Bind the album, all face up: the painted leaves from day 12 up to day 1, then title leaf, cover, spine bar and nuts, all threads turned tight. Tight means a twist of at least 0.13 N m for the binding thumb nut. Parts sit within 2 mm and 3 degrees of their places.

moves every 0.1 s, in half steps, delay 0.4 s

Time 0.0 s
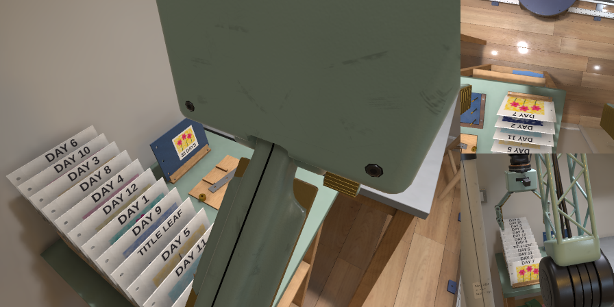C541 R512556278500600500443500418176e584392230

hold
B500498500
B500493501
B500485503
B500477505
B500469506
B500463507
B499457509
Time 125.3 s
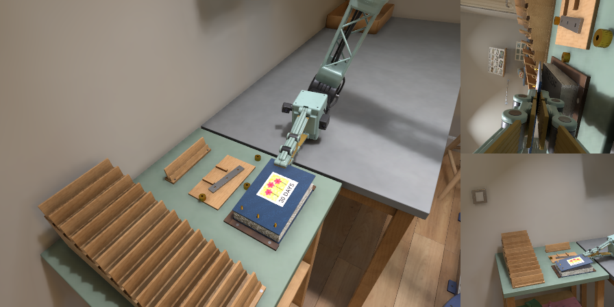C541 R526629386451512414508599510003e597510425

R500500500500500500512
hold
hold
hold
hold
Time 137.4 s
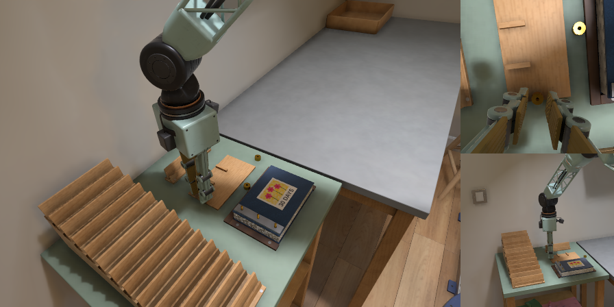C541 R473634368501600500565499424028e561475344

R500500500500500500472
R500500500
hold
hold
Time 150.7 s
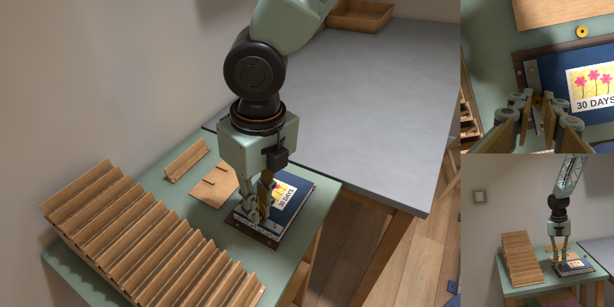C541 R507627346500600500585500553016e575447332

R500500500498582499500
R500500500499580502500
R500500500500580500500
R500500500500580500500
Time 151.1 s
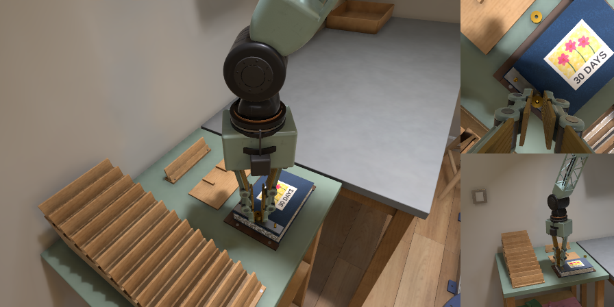C541 R507627346500600500600501494016e575447332

R500500500500580500500
R500500500499580502500
R500500500498582499500
R500500500500580500500
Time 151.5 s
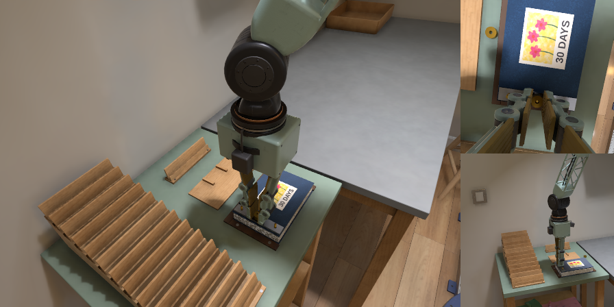C541 R507627346499600500578500437016e575447332

R500500500500580500500
R500500500499580502500
R499500502499580502500
R499500502500582500500
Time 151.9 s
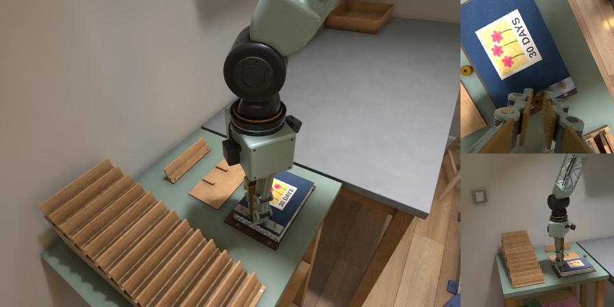C541 R507627346500600500527500404016e575447332

R500500500498582499500
R500500500499580502500
R500500500499580502500
R500500500500580500500
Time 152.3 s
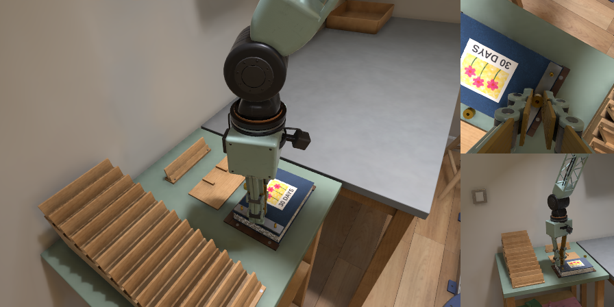C541 R507627346499600500466500406016e575447332

R500502500498580499500
R500502500500580500500
R500502500500582500500
R500502500500582500500
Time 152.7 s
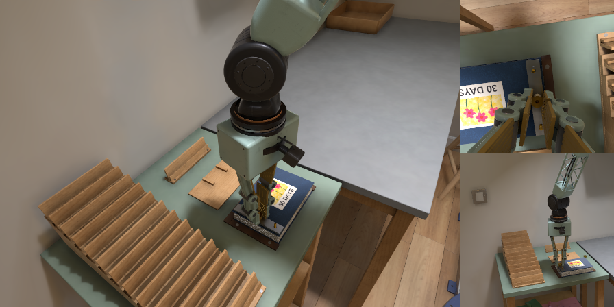C541 R507627346499600500418500443016e575447332

R500502500497580501500
R500502500499580502500
R500502500500582500500
R500502500500582500500
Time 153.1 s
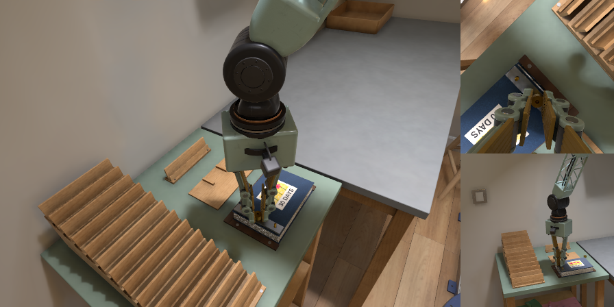C541 R507627346500600500400500501016e575447332

R500502500500580500500
R500502500500580500500
R500502500500580500500
R500502500499580502500
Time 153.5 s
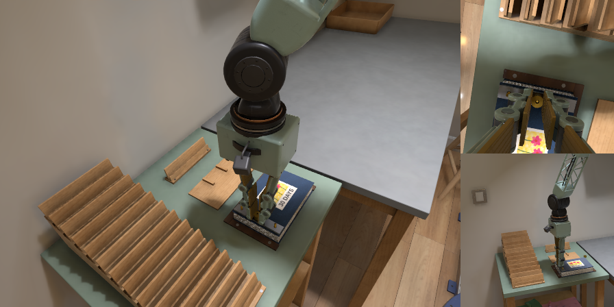C541 R507627346500600500419500559016e575447332

R500502500499566502500
R500502500500534500500
hold
hold
